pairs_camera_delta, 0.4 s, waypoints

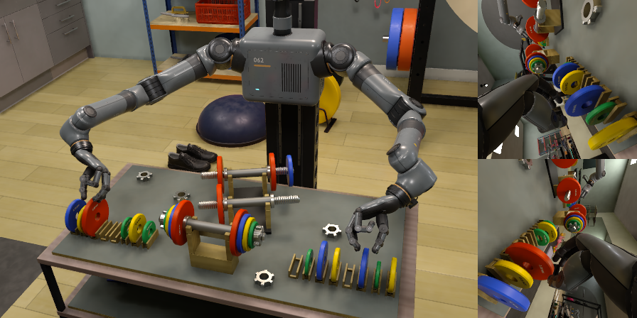R -439 111 1449, -17 96 -24, 95 10 -30, 29, tips 17 24 123, 26 70 124, 6 69 124, -13 40 67. L 318 217 1216, -22 91 -35, 95 11 -30, 26, tips 17 -25 124, 25 -68 125, 6 -68 125, -13 -40 67. Base. Camera 1727, -6 -85 -53

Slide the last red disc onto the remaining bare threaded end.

R: position x=+1 y=+12 z=+6 rotation rx=+7.1 ry=+0.6 rz=-1.9 thumb thumb_x=+0 thumb_y=-1 thumb_z=+0 index index_x=+0 index_y=+0 index_z=+0 ring ring_x=+0 ring_y=+0 ring_z=+0 | L: position x=+0 y=+0 z=+0 grip=+1 thumb thumb_x=+0 thumb_y=+0 thumb_z=+0 index index_x=+0 index_y=+0 index_z=+0 middle middle_x=+0 middle_y=+0 middle_z=+0 ring ring_x=+0 ring_y=+0 ring_z=+0 | base forward=+0 left=+0 turn_left=+0.0
